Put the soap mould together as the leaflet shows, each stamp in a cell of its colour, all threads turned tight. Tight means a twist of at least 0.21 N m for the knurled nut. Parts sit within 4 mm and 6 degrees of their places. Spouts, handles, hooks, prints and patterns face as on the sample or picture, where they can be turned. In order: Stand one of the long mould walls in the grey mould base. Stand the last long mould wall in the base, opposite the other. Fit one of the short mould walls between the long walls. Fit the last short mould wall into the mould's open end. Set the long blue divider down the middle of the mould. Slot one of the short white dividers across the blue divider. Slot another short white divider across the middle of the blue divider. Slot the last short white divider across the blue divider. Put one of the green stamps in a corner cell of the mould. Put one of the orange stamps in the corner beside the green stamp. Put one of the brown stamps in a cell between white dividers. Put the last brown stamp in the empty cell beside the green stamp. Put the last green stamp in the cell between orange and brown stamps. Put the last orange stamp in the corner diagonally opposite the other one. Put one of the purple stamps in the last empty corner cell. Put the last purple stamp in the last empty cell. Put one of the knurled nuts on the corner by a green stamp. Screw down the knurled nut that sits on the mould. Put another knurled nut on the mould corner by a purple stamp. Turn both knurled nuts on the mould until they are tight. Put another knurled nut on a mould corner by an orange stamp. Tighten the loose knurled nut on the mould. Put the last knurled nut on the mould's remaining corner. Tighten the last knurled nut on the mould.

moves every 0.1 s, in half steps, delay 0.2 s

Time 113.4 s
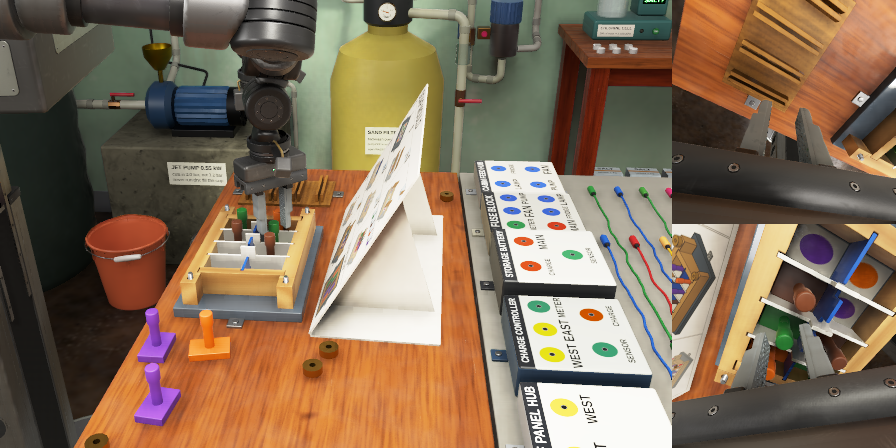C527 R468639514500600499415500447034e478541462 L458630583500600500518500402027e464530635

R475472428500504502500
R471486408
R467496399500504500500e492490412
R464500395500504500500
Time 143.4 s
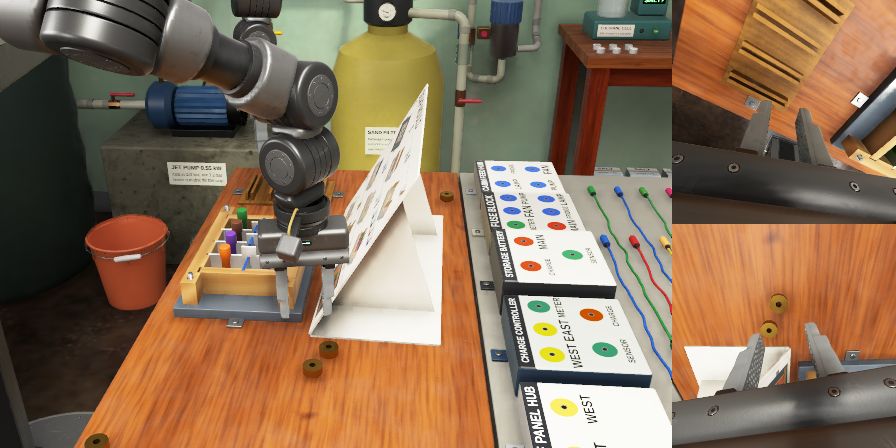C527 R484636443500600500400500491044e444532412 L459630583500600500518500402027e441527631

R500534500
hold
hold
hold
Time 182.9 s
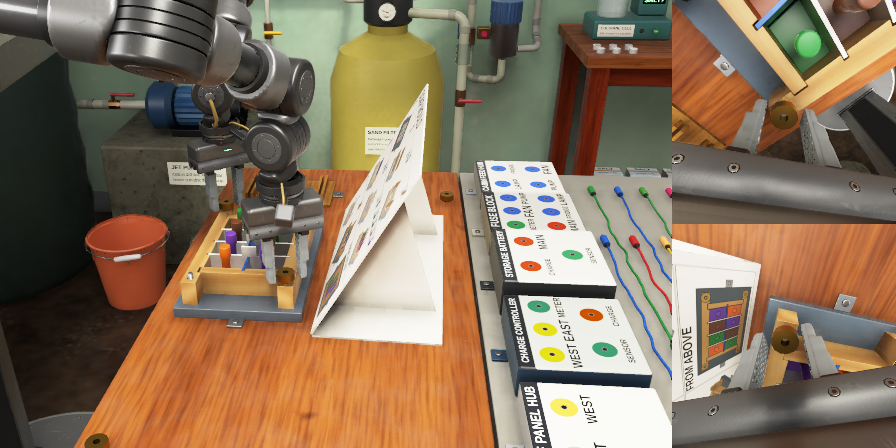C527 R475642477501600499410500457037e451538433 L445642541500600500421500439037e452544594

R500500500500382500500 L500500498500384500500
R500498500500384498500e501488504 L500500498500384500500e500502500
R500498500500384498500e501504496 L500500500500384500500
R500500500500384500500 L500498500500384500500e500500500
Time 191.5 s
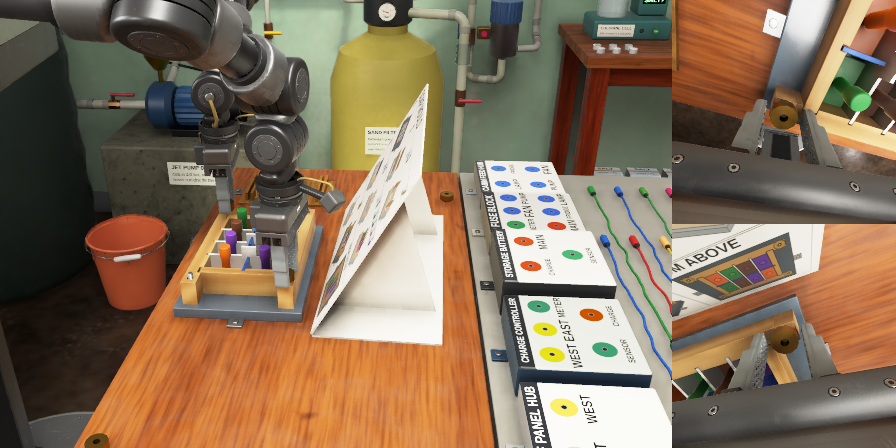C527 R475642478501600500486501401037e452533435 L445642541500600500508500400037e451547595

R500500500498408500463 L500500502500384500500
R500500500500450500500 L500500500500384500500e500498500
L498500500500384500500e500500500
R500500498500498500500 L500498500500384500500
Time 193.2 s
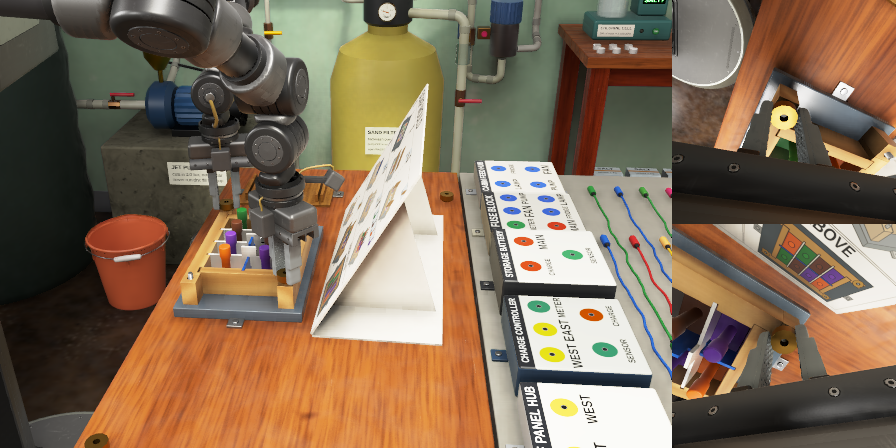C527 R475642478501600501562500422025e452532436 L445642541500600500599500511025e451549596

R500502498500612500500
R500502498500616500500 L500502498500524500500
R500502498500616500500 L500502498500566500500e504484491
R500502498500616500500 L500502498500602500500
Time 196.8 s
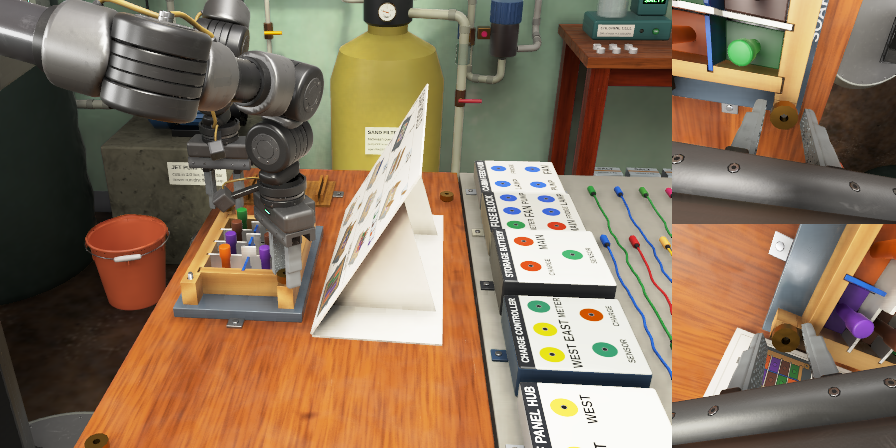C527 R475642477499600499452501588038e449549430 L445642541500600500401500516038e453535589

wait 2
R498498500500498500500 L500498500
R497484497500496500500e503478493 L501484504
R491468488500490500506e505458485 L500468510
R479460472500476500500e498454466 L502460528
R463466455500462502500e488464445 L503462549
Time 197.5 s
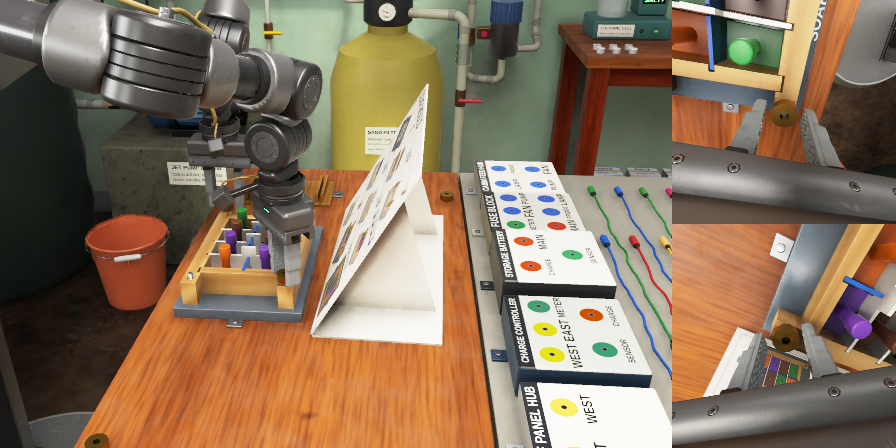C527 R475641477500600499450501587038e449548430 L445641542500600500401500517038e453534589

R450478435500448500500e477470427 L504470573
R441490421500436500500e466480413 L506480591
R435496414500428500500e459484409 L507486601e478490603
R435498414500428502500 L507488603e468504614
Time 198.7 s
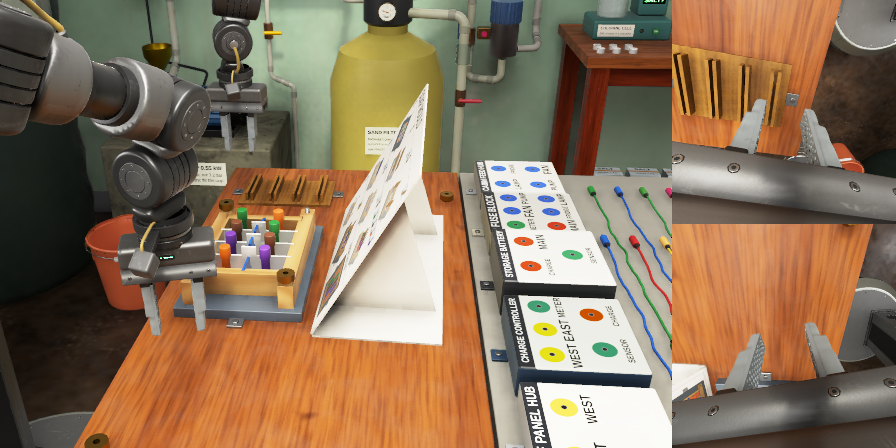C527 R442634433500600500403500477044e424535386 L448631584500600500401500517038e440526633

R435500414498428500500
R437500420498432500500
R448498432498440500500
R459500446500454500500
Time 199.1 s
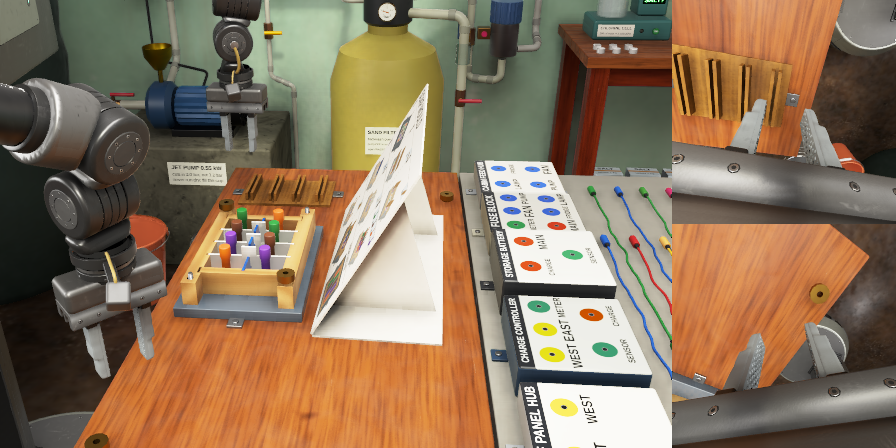C527 R429634416501600500424500434044e405534372 L448631583500600500401500517038e440526633

R476500468500472500500
hold
hold
hold
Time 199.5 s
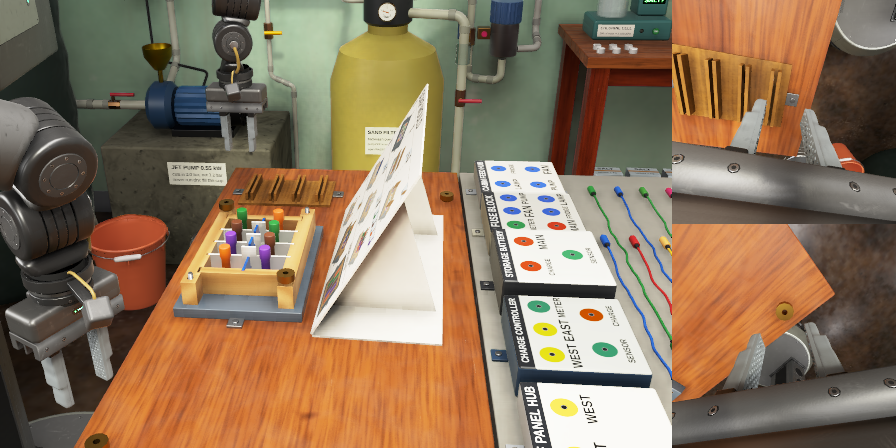C527 R422634406501600500445500416044e390534365 L448631584500600500401500517038e440526633

hold
hold
R500522500
R498546500
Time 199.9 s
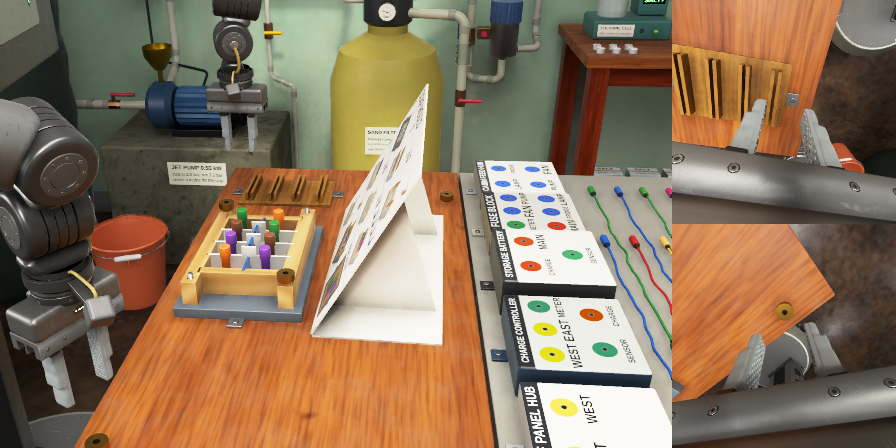C527 R422634407501600500445500416044e390534365 L448631584500600500401500517038e440526633

R496570501e525524511
R498580500
R498578502
R498566502500500500500e515540511
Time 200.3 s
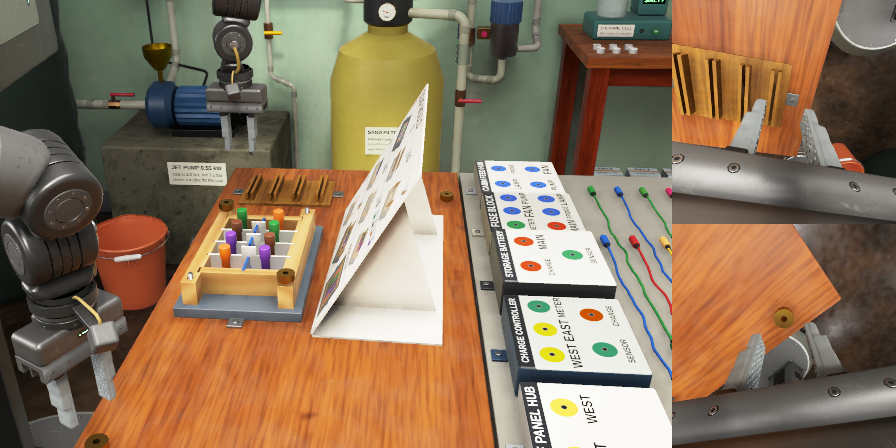C527 R422644407500600500445500416044e393536366 L448631584500600500401500517038e440526633

R498546500
R500532500
R500516500
hold
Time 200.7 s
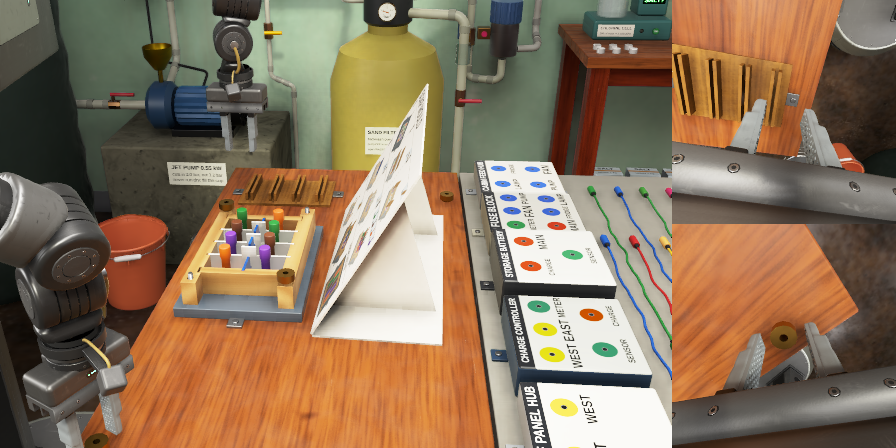C527 R422656407500600500445500416044e397544369 L448631584500600500401500517038e440526633

hold
R502498500500500500460
R502500500500500500460
R502500500500500500460
R500500500500500500470
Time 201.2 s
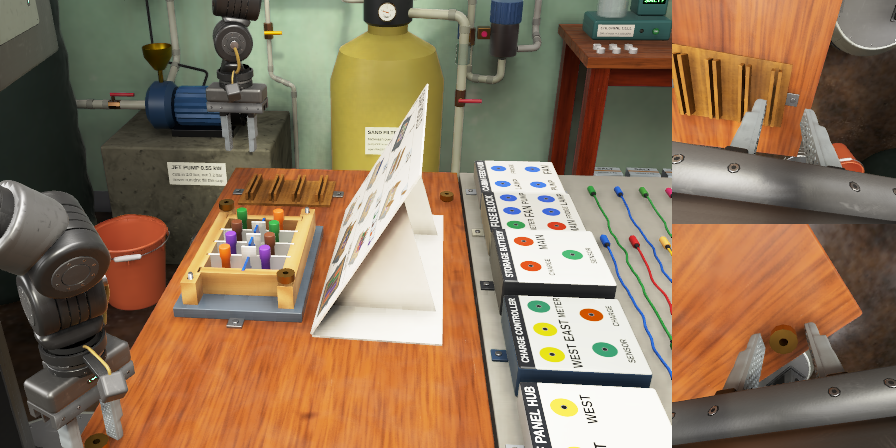C527 R422657407500600500445500416044e397545369 L448631584500600500401500517038e440526633

hold
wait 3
R498478500500500500506
R498454500
R500428502
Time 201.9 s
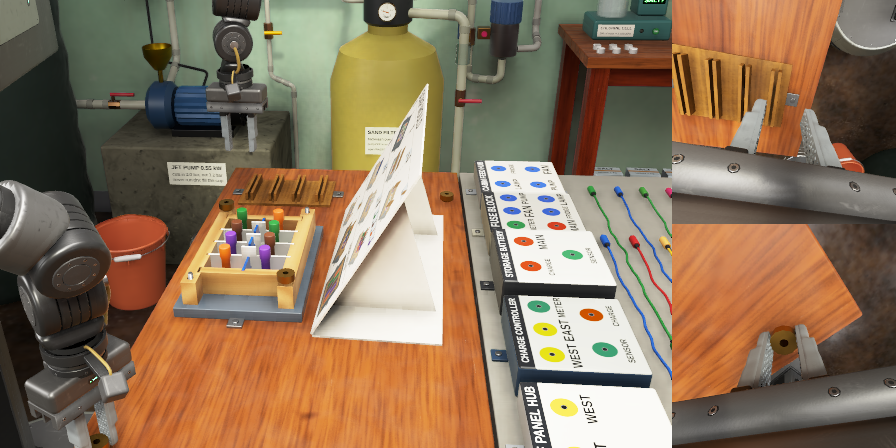C527 R422657407500600500445500416025e397545369 L448631584500600500401500517038e440526633

R498418502500498500500
R502418508500490500500
R504432516500478500500
R507454529500462502500
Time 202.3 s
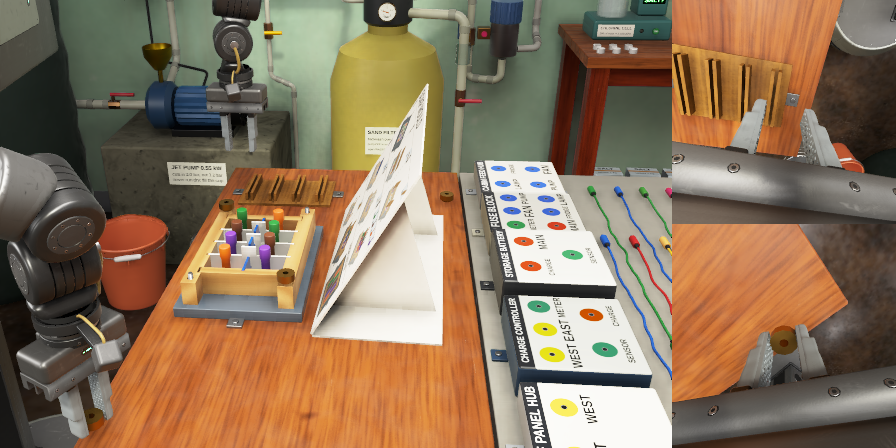C527 R422645407501600500446500416026e393539366 L448631584500600500401500517038e440526633

R509472541500446502500
R511488551498436500500e556494522
R512496553498430500500
R512500555500428500500
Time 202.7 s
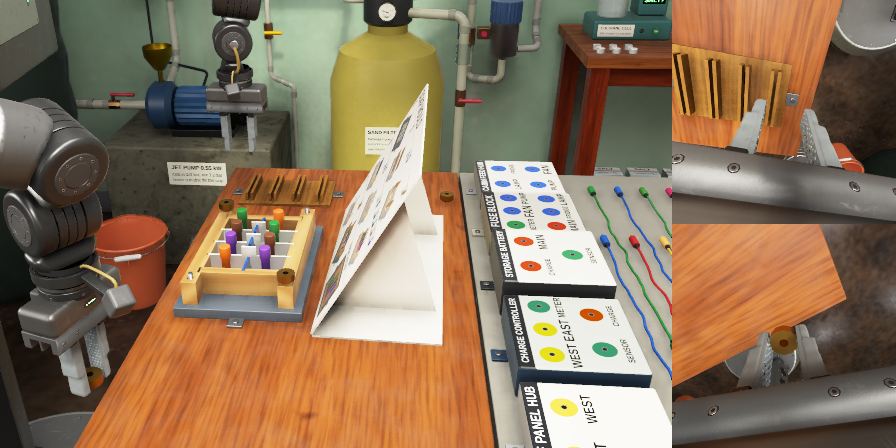C527 R423635412500600500467500406026e395536367 L448631584500600500401500517038e440526633

R512500555502426500500
R512500555502428500500
R512500555500428500500
R512500553500428500500
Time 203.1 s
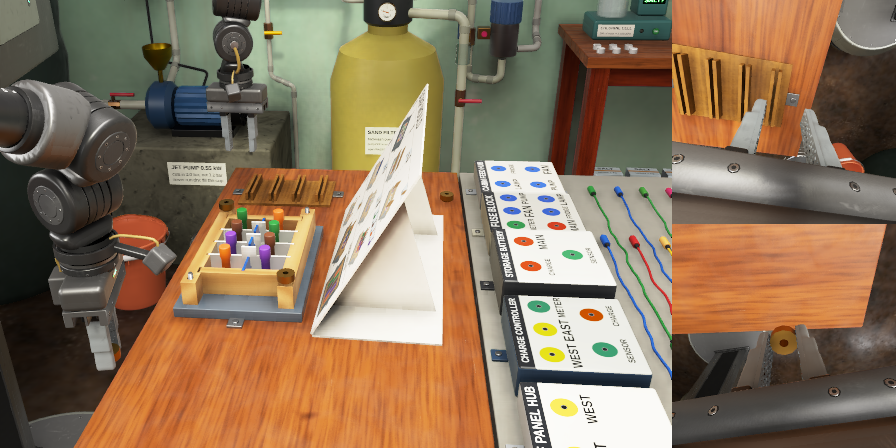C527 R425635422500600500514500401026e406536372 L448631584500600500401500517038e440526633

R512500555500428500500e556502541
R510498555500428500500e558500548
R510498555500428500500
R512498555500426500500
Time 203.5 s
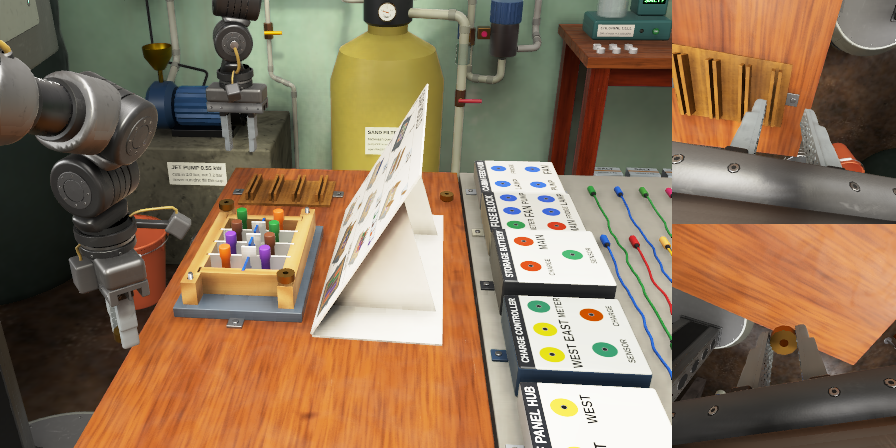C527 R428635433500600500560500420026e417538380 L448631584500600500401500517038e440526633

R512500555500428500500
R512500555500428500500
R512500555500428500500
R512498555500426500500e546496557
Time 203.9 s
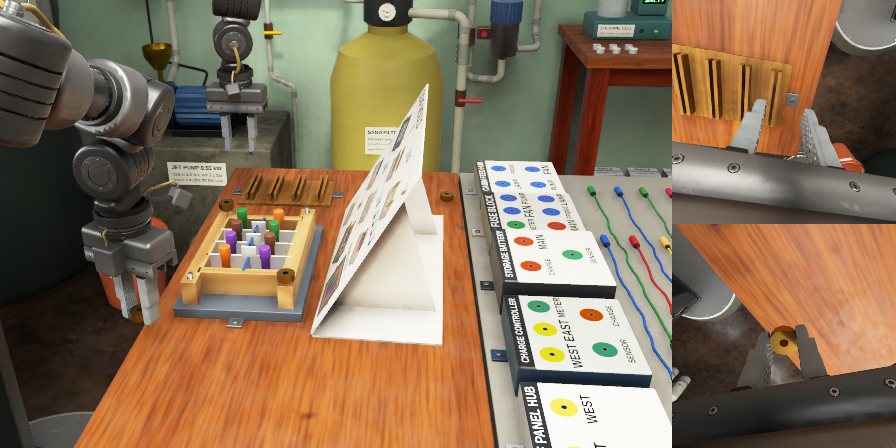C527 R430635444500600500591500458026e427538389 L448631584500600500401500517038e440526633

R512500553500428500500
R512498555500428500500
R512500555500428500500
R512498555500426500500
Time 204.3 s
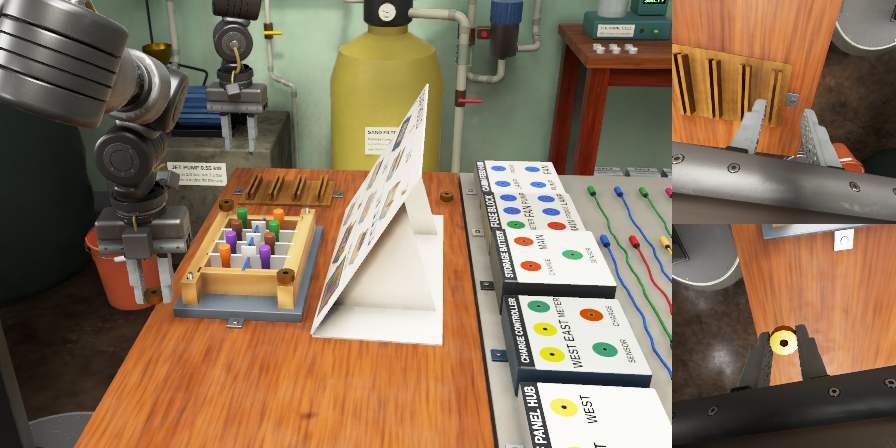C527 R432635454500600500600500507026e436538400 L448631584500600500401500517038e440526633

R512500553500426500500
R512500553500428500500
R510500553500428500500
R510498555500428500500e526496562
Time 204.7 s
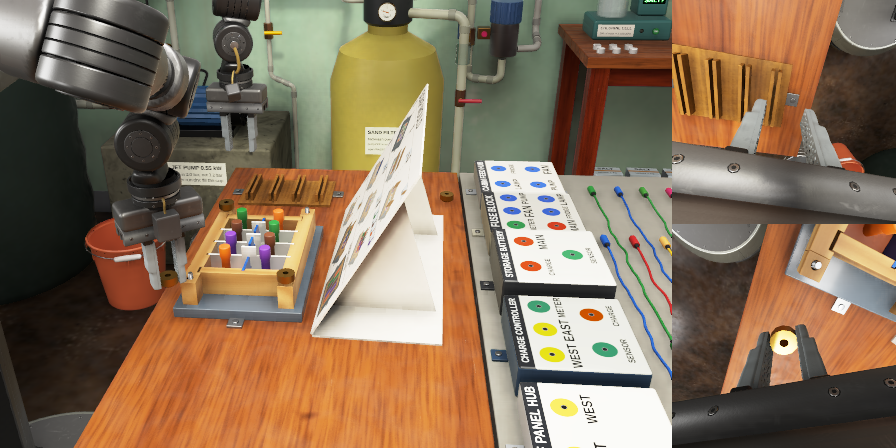C527 R435635465500600500584500553026e443539411 L448631584500600500401500517038e440526633

R512500553500430500500e523494558
R511506547500438500500e519498549
R509512539502448500500
R506518527502462500500
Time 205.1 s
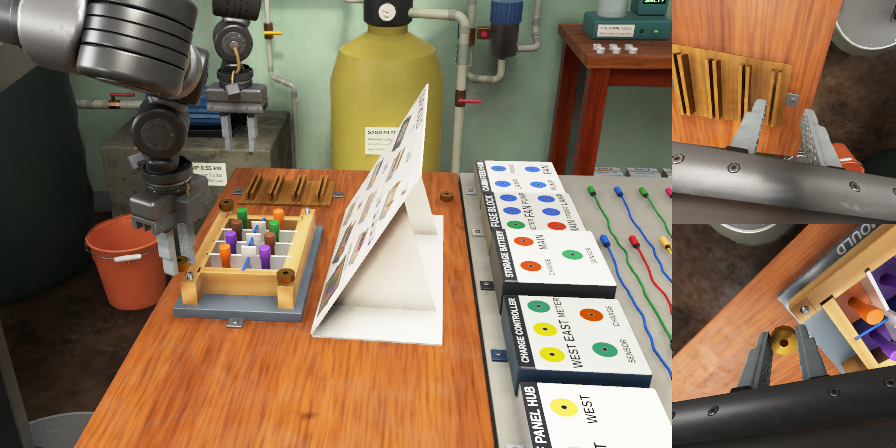C527 R437635475500600500550500587026e448539422 L448631584500600500401500517038e440526633

R504520516500476500500
R501516506
hold
hold
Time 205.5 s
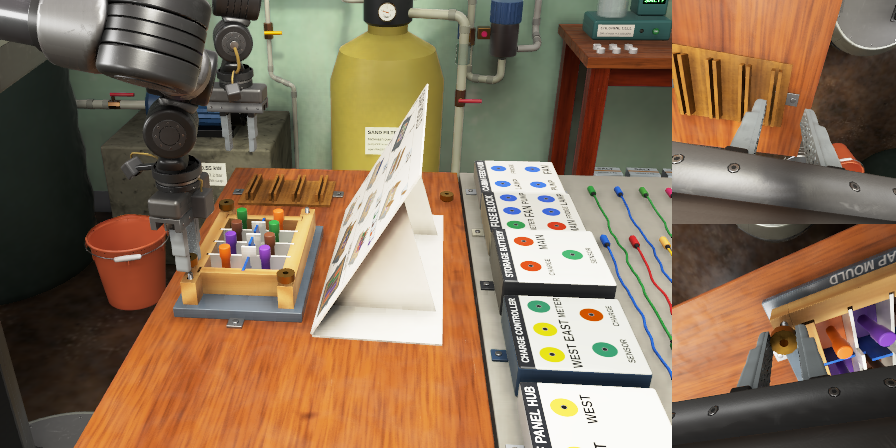C527 R438638481500600500524500597026e450541428 L448631584500600500401500517038e440526633

hold
R498504500500500500490
R498508500
R498512500
R500510500
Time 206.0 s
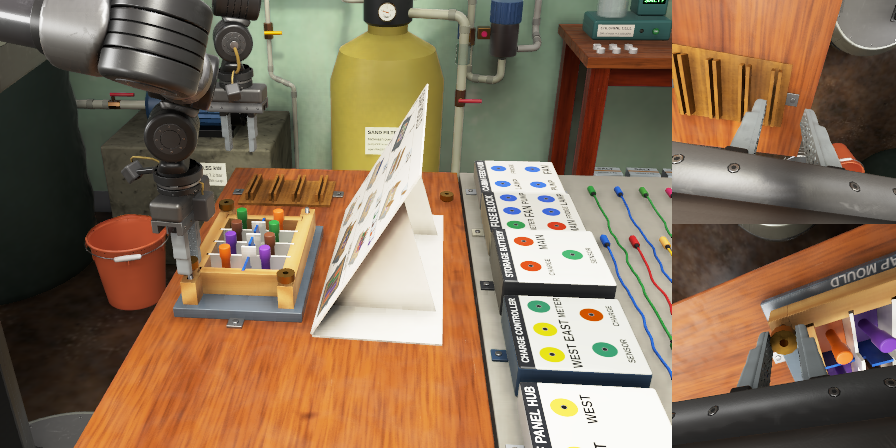C527 R438639482500600500522500597026e450542429 L448631584500600500401500517038e440526633

R500508500
hold
hold
hold
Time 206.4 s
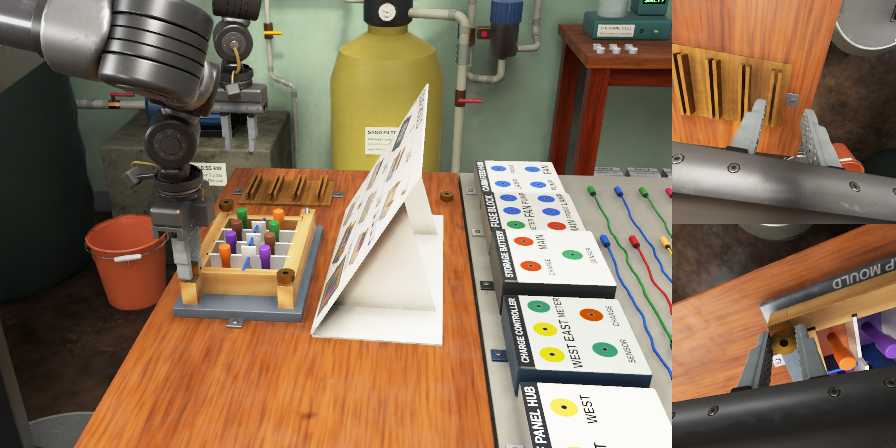C527 R438641482500600500522500597025e450544429 L448631584500600500401500517038e440526633

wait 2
R500502500
R500504500502506500500
R500504500502542500500
R500502500500584500500
R500502500502610500500
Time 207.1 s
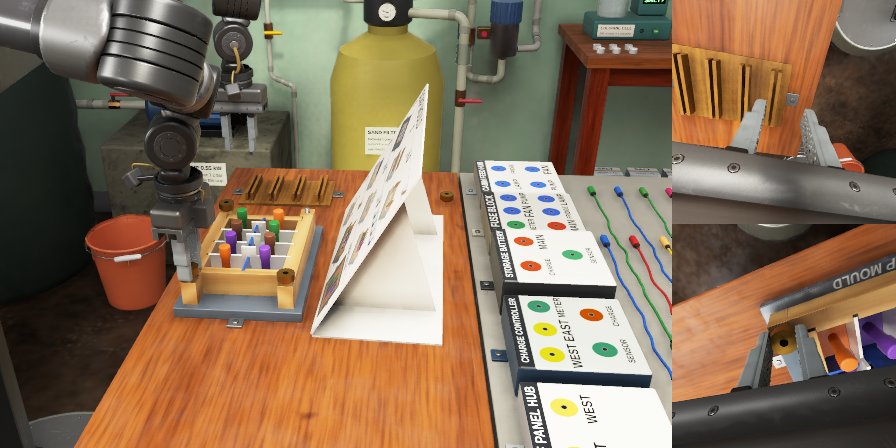C527 R438642482500600500525500597025e449544429 L448631584500600500401500517038e440526633

R500502500502616500500
R500502500502614500500
R500502500502616500500e495510497
R500502500502616500500
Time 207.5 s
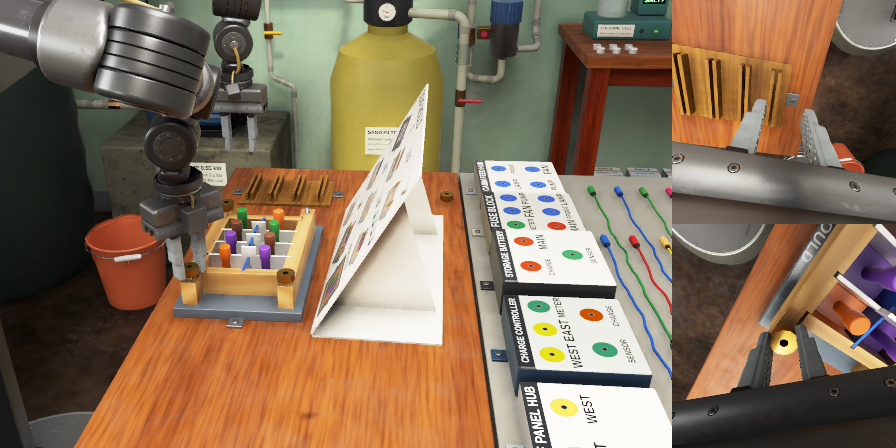C527 R438642482500600500582500557025e449547428 L448631584500600500401500517038e440526633

R500502500502616500500e501492506
R500500500502616500500
R500500500500616500500e502494502
R500500500500616498500
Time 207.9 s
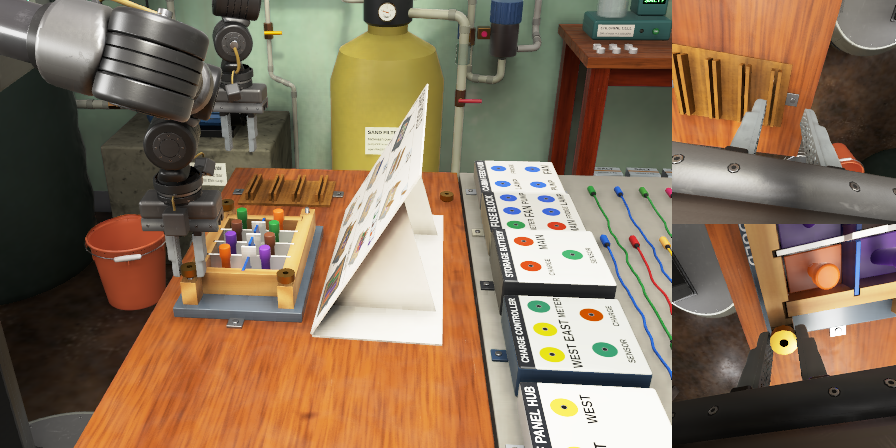C527 R438642482500600500599500483025e448548427 L448631584500600500401500517038e440526633

R500500500500616498500
R500500500500616500500e502494502
R500500500500614500500e504490507
R500500500500614498500
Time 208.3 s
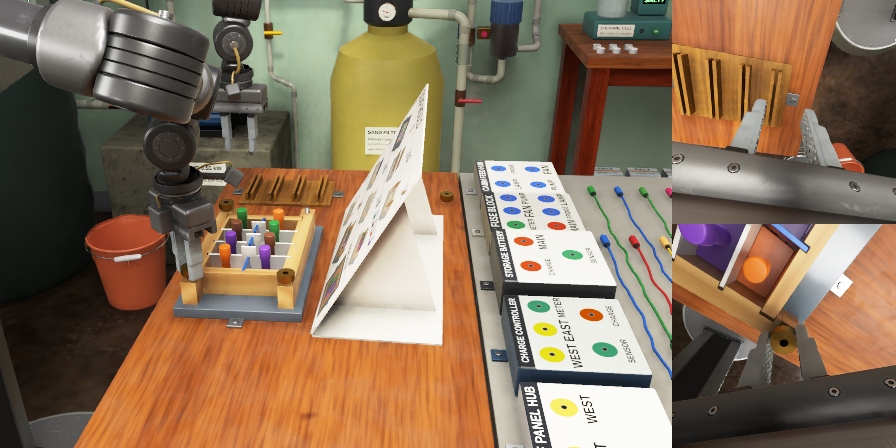C527 R438642482500600500558500419025e448548427 L448631584500600500401500517038e440526633

R500500500500614498500e500506498
R500500500500614498500
R500500500500614498500e504492507
R500500500500616500500e504488507
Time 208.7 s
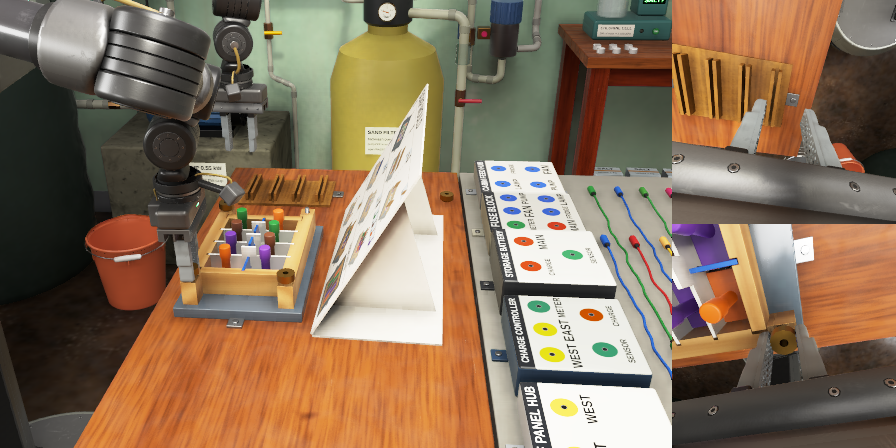C527 R438642482500600500486500401025e448547428 L448631584500600500401500517038e440526633

R500500500500616498500
R500500500500616498500
R500500500500614500500e497510497
R500500500502614500500e503490503
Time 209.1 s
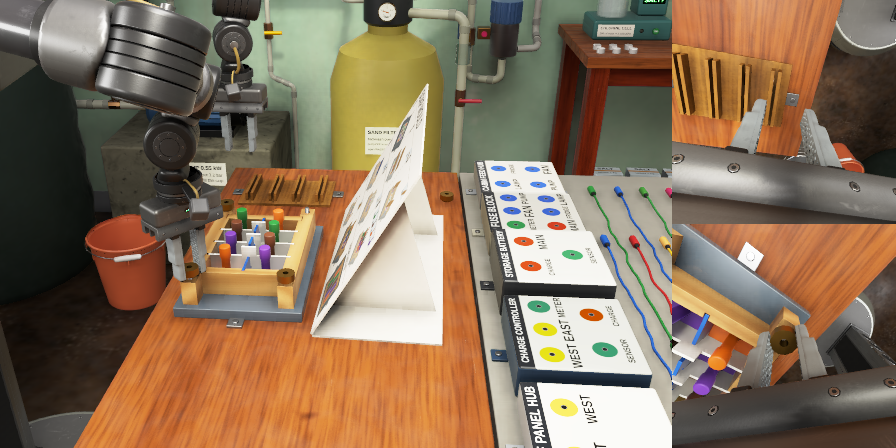C527 R438642482501600499420500440025e449547428 L448631584500600500401500517038e440526633

R500500500502614500500e503488503
R500500500500616500500
R500500500502614500500
R500500500502616500500e496508491
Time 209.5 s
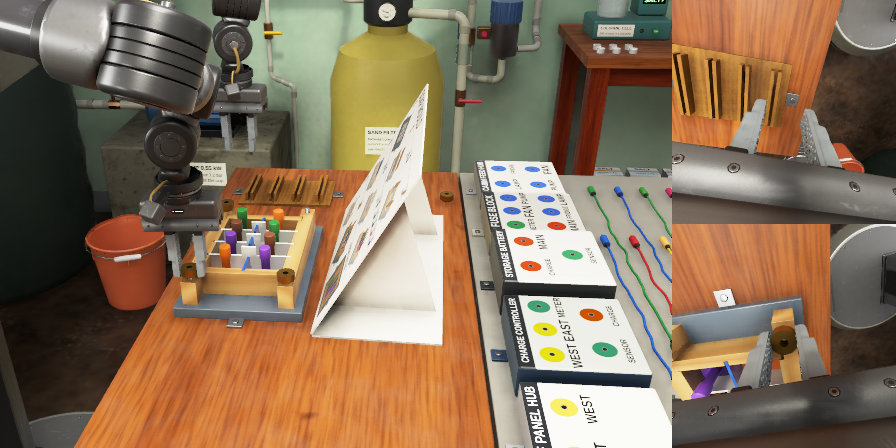C527 R438642482500600499401500512025e449546429 L448631584500600500401500517038e440526633

R500500500502614500500
R500500500500616500500
R500500500500608500500
R500500500502572500500
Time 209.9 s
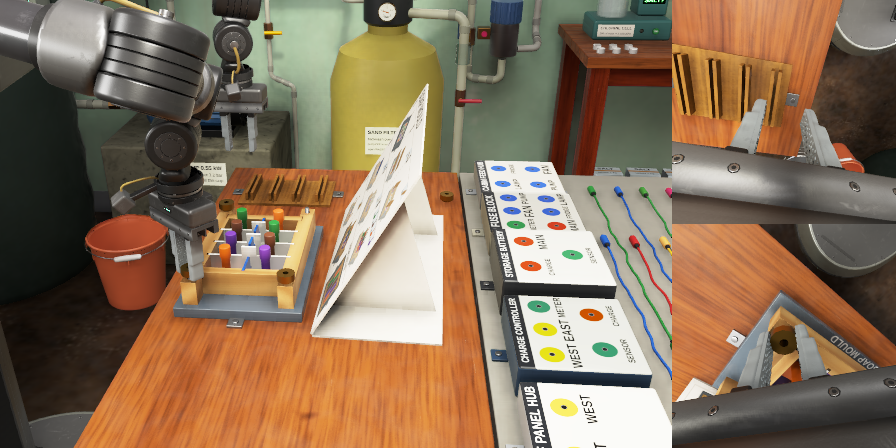C527 R438642482499600500438500578025e448548428 L448631584500600500401500517038e440526633

R500500500502532500500
hold
hold
R500500500500500500512
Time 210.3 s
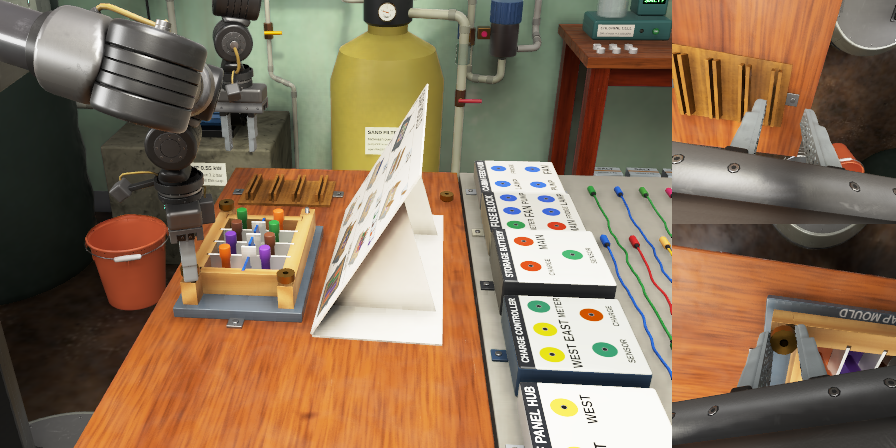C527 R438642482499600500475500597025e447550427 L448631584500600500401500517038e440526633

hold
hold
hold
R498498500500494500500
R498498500500456500500
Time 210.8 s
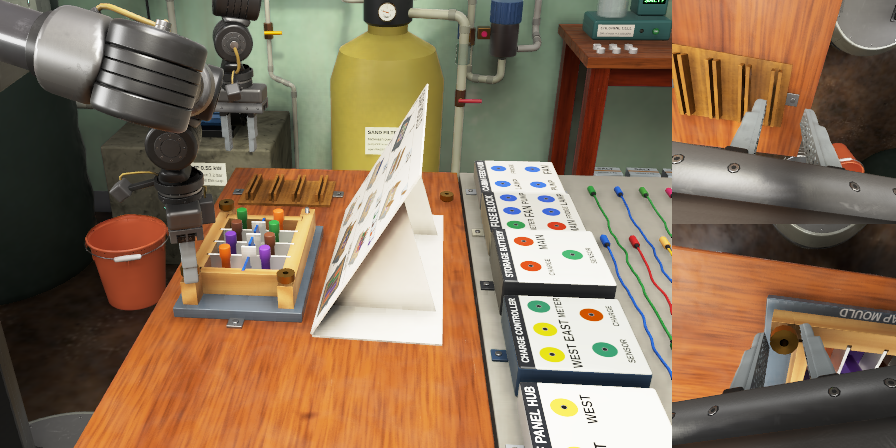C527 R438642482499600500475500597037e447550427 L448631584500600500401500517038e440526633

R500500500500416500500e505486505
R500500500500390500500
R500500500500386500500
R500500500500382500500
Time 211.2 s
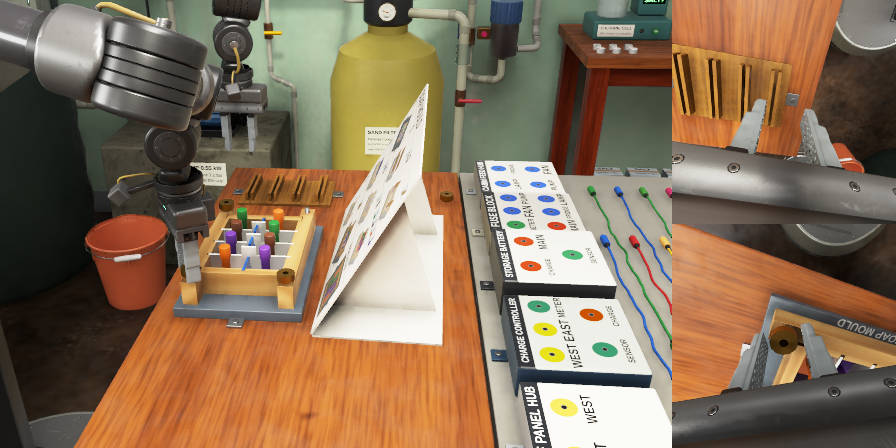C527 R438642482499600500450500587037e448549427 L448631584500600500401500517038e440526633

R500500498500382500500e506482507
R500498500500384500500
R500498500500384500500
R500500500500384500500
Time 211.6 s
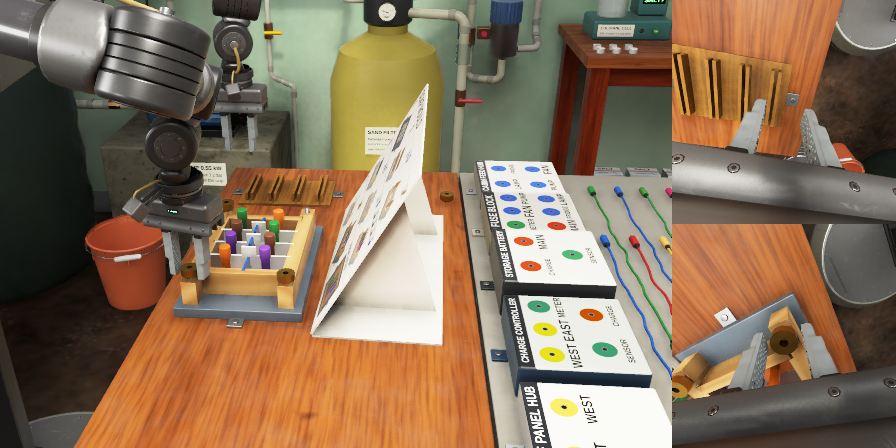C527 R438642482499600500404500526037e449547428 L448631584500600500401500517038e440526633

R500500500500384498500
R500500500500384498500e505486511
R500500500500384500500
R500500500500382500500
